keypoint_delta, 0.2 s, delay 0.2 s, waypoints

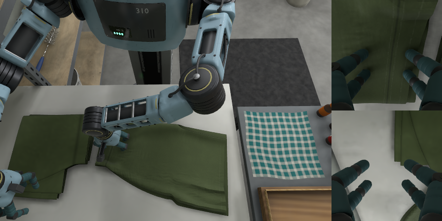R -402 639 20, -1 98 -18, 8 19 98, 50, tips 18 -33 131, 19 33 131, -19 33 131, -19 -33 131. L -195 766 212, 0 100 0, -99 0 11, 53, tips 19 35 131, 19 -35 131, -19 -35 131, -19 35 131. Base. Camera 790, 0 91 41, 100 0 0

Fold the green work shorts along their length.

R500500500499501505499499496t500500500i500499500m500500500r500500501 L500504499495499502505499503t500500500i500500500m500500500r500500500 B500500500
